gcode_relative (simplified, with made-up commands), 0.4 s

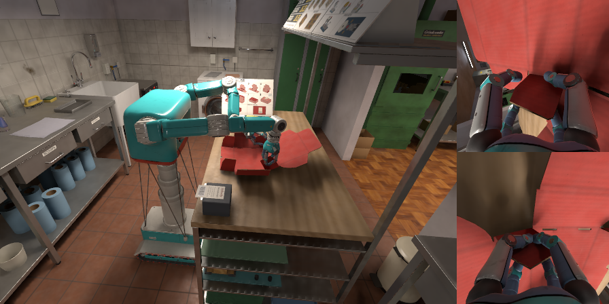R 606 -162 57, -9 -9 -99, -80 60 2, 3, tips 0 -8 122, 6 0 123, 0 8 123, -7 0 122. L 593 89 62, 88 0 -48, -34 -72 -61, 51, tips 0 32 124, 31 0 123, 0 -32 123, -32 0 123. Base. Camera 479 -1111 688, -7 85 -52, 100 10 3

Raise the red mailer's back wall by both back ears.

T1 G91 G1 X0.3 Y0.0 Z-0.1 A0.0 B0.0 C0.0 S0.0
T2 G91 G1 X-28.8 Y-0.5 Z37.6 A0.3 B0.5 C0.0 S50.2
